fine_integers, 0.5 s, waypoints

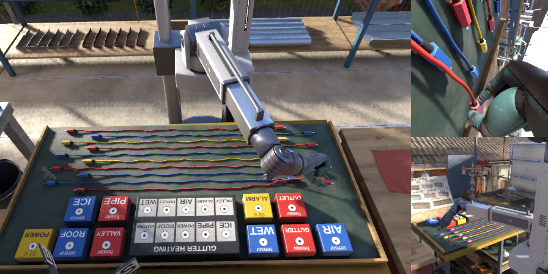R 682 344 54, 45 66 -61, -85 53 -5, 0, tips 16 39 121, 16 63 122, 7 32 70, -8 29 64, -17 31 56. Base. Camera 1138 -62 849, -64 4 -77, 7 100 0
68202,34428,5437,-11249,19681,4913,0,1641,3854,12051,1558,6305,12233,667,3211,6958,-791,2876,6359,-1738,3079,5583,0,0,0

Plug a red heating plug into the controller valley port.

68184,34324,5419,-11243,19673,4913,0,1547,5222,11484,1764,4777,11828,663,3278,6973,-781,2828,6309,-1691,3076,5660,3,1,-1
